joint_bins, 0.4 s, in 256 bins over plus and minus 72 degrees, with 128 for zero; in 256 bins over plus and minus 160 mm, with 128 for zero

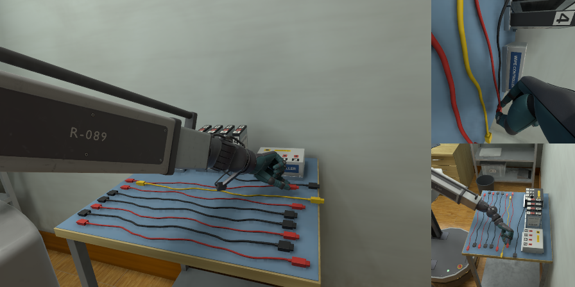R joints 13 66 90 -74 -28 23, 670 -267 31, 3 -80 -60, 100 3 0, 0, tips 14 36 121, 16 62 122, 7 32 75, -8 29 68, -16 30 59. Torso joints 700. Base. Camera 1 -329 386, 88 35 -31, 34 -94 -9

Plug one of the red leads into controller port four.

131 146 127 189 122 81 0 128 128 128 128 128 128 128 128 127 128 128 126 128 128 127 128 128 128 128
